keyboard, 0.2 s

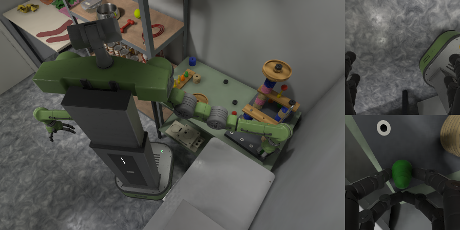R 492 1143 462, 0 100 -2, 90 1 44, 24, tips 18 -20 146, 18 20 146, -18 5 142, -18 -5 142. L -791 1240 657, 0 100 0, 91 0 40, 126, tips 18 74 147, 18 -74 147, -18 -74 147, -18 74 147. Base. Camera 1942, -3 84 54, 100 3 0

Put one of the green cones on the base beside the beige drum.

R> f5 s1 i1 x16 thumb 0 13 -11 index 0 -17 -17 middle 0 -16 -15 ring 0 16 -15
